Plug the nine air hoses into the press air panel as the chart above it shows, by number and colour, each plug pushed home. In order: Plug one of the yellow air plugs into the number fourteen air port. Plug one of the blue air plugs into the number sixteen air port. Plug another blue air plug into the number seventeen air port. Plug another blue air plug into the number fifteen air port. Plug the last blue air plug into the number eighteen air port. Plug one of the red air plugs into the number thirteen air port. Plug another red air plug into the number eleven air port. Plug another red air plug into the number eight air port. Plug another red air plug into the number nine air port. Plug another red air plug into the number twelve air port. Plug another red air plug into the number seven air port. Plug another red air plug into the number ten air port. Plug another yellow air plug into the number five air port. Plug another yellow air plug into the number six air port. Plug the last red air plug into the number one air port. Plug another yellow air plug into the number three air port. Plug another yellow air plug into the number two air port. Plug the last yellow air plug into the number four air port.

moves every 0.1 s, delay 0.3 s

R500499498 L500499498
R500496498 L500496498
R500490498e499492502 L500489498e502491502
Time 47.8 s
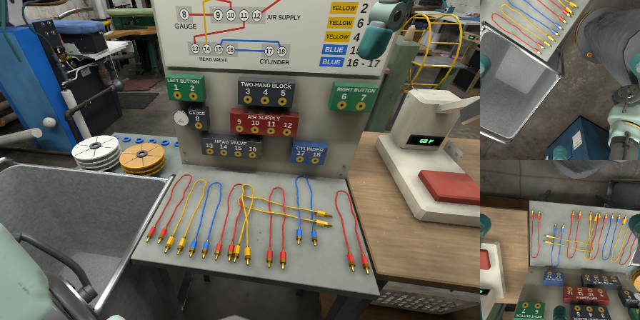C537 R544510306500600500416500555142t500418647i571541647m429541647e566479245 L469501332500600500584500445142t500582647i571459647m429459647e423479293 E533537

R501480498e499483502 L501479498e502481501
R501470497e498474502 L501469498e504471500
R501464497e496470502 L501464497e504468501
R500465497e497470503 L500465497e503468501
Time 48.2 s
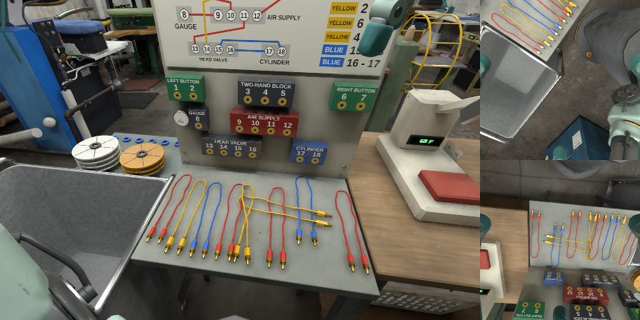C537 R544510306500600500416500555142t500418647i571541647m429541647e566479245 L468501332500600500584500445142t500582647i571459647m429459647e423479292 E533537

R500466498e497470503 L500466498e502470503
R500469499e499471503 L500468499e501470503
R500474499e503471502 L500473499e498472504
R501482498e506477502 L501481498e496479506
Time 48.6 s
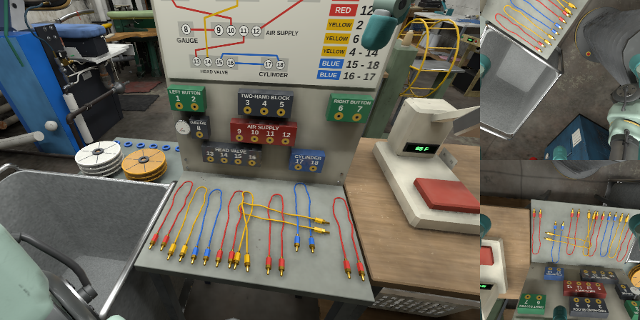C537 R544508306500600500416500555142t500418647i571541647m429541647e565480245 L469500332500600500584500445142t500582647i571459647m429459647e424479292 E533537

hold
hold
hold
hold
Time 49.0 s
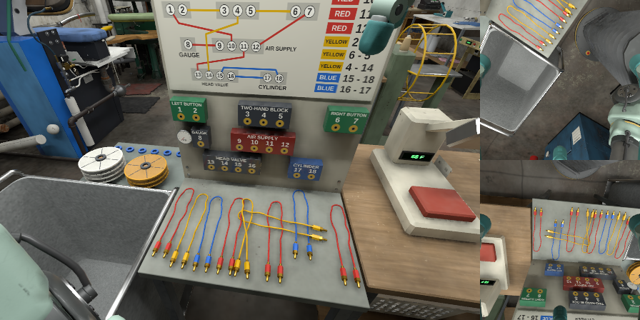C537 R544510306500600500416500555142t500418647i571541647m429541647e565480245 L469501332500600500584500445142t500582647i571459647m429459647e424479292 E533537

L500498498
hold
hold
hold
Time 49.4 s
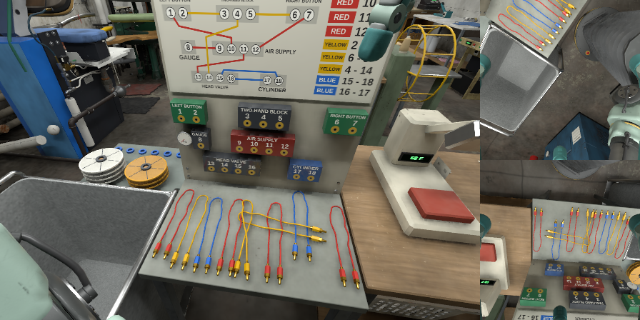C537 R544511306500600500416500555142t500418647i571541647m429541647e566479245 L469502332500600500584500445142t500582647i571459647m429459647e423479293 E533537

hold
R500499498
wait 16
L499499498
L497500499501499499500
L494500500501499498500
L492501500501499496500e490505501
L489502501500498495500e488506499
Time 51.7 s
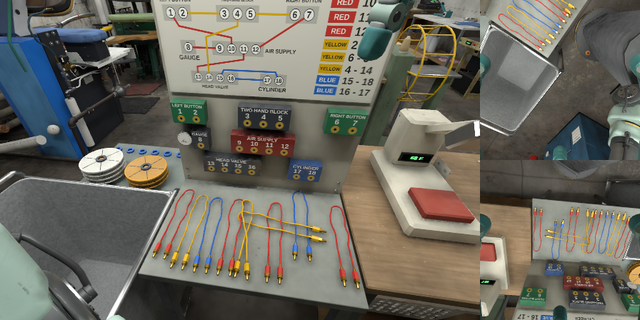C537 R544510306500600500416500555142t500418647i571541647m429541647e566479245 L469502332500600500584500445142t500582647i571459647m429459647e423479292 E533537

L487504502501498494500e484508499
L486505503501497493500e481510500
L486506503501497491500e477513500
L485508504501496489500e475515500
